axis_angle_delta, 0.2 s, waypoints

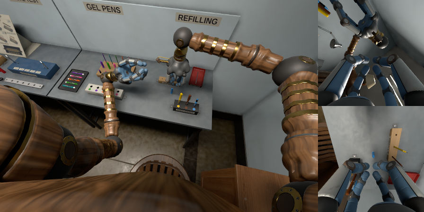R 626 27 150, -1 0 -100, 70 -71 -1, 21, tips 0 -20 178, 21 0 179, 0 20 179, -20 0 179. L 560 203 292, 0 -87 50, 100 0 -1, 22, tips 0 21 179, 21 0 179, 0 -21 179, -21 0 178. Camera 101 15 772, 47 10 -88, 22 -98 0

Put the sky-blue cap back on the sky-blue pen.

right position: 0.9 1.3 -4.2; rotation: 0.46 -0.89 0.01 0.8; gripper: 2.1; thumb: 0.0 0.0 0.0; index: 0.0 0.0 0.0; middle: 0.0 0.1 0.0; ring: 0.0 0.0 0.0
left position: 0.0 0.0 0.0; rotation: 0.99 0.12 0.11 0.1; gripper: 2.2; thumb: 0.0 0.0 0.0; index: 0.0 0.0 0.0; middle: 0.0 0.0 0.0; ring: 0.0 0.1 0.0
